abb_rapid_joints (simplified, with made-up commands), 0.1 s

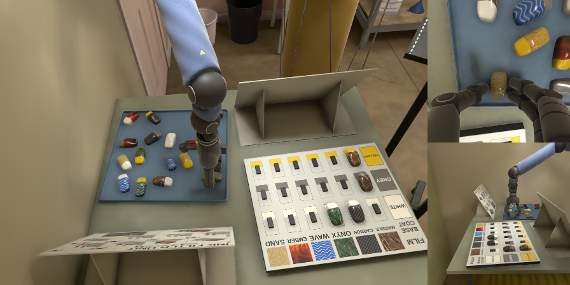R joints 96 53 -124 80 -62 8 -55, 800 -565 28, -1 0 -100, -99 12 1, 40, tips 0 -32 176, 15 30 178, -15 30 178. Torso joints 843. Base. Camera 1343 -518 886, -61 -4 -79, 2 100 -6
MoveAbsJ [96.2,53.3,-124.1,80.5,-62.1,8.2,-55.1], v10, fine, tool0;
g_MoveTo 40.0;
Set_thumb [0.0,-32.2,176.3];
Set_index [15.2,30.3,178.2];
Set_middle [-15.2,30.3,178.1];
Set_torso [842.9];
Set_base [0.0,0.0,0.0];

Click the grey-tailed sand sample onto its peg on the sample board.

g_MoveTo 35.3;
Set_thumb [0.0,-28.2,176.3];
Set_index [15.2,26.3,178.2];
Set_middle [-15.2,26.3,178.1];
Set_base [0.0,0.1,0.0];
